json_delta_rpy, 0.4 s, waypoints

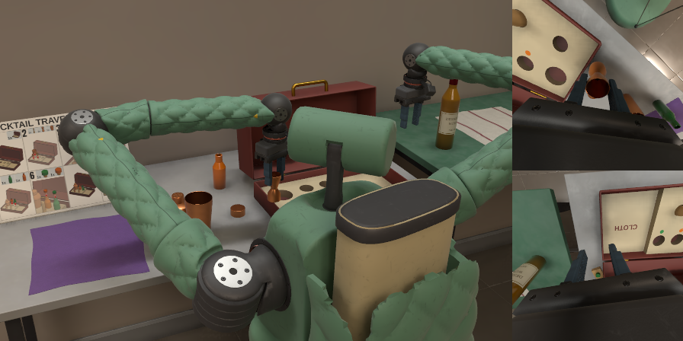R 453 -636 240, 0 0 -100, 0 100 0, 40. L 478 -144 168, 0 1 -100, -21 98 1, 37. Base. Camera -773 709 956, 75 -48 -45, -54 -84 0

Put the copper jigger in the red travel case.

{"right": {"position": {"x": -0.2, "y": -0.1, "z": -0.1}, "rotation": {"roll": 0.0, "pitch": -0.1, "yaw": 0.0}}, "left": {"position": {"x": 1.8, "y": -92.3, "z": -26.3}, "rotation": {"roll": -0.3, "pitch": -0.2, "yaw": 0.0}, "grip": 0.25}, "base": {"forward": 0.0, "left": -0.1, "turn_left": 0.0}}
